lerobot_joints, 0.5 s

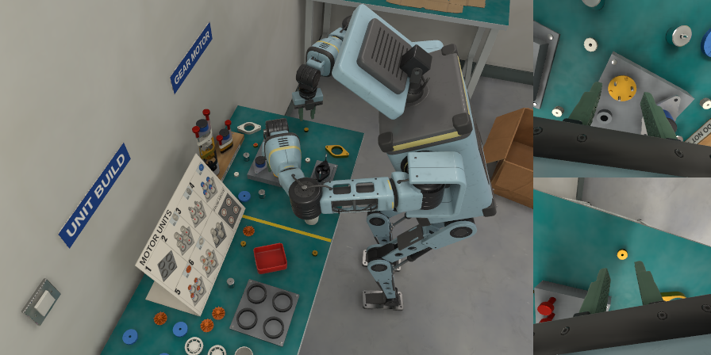R joints 107 57 -87 121 83 -88 -44, 427 -253 83, 0 -1 -100, -95 -31 0, 35. L joints 109 12 -90 84 83 -87 -14, 510 8 65, 0 0 -100, 100 5 0, 54. Torso joints 407. Base. Camera 364 1060 1395, 11 -60 -79, -99 -13 -4
{"right_j1.pos": 107.1, "right_j2.pos": 57.1, "right_j3.pos": -87.5, "right_j4.pos": 121.2, "right_j5.pos": 82.7, "right_j6.pos": -88.3, "right_j7.pos": -43.9, "right_grip.pos": 31, "left_j1.pos": 108.6, "left_j2.pos": 11.9, "left_j3.pos": -90.4, "left_j4.pos": 84.4, "left_j5.pos": 82.6, "left_j6.pos": -87.4, "left_j7.pos": -14.2, "left_grip.pos": 49, "t1.pos": 406.7, "forward.pos": 0.0, "left.pos": 0.0, "turn_left.pos": 0.0}

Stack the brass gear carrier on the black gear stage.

{"right_j1.pos": 107.1, "right_j2.pos": 57.1, "right_j3.pos": -87.5, "right_j4.pos": 121.2, "right_j5.pos": 82.7, "right_j6.pos": -88.3, "right_j7.pos": -43.9, "right_grip.pos": 31, "left_j1.pos": 106.9, "left_j2.pos": 11.6, "left_j3.pos": -91.2, "left_j4.pos": 83.5, "left_j5.pos": 81.0, "left_j6.pos": -86.0, "left_j7.pos": -14.6, "left_grip.pos": 49, "t1.pos": 406.7, "forward.pos": 0.0, "left.pos": 0.2, "turn_left.pos": 0.0}
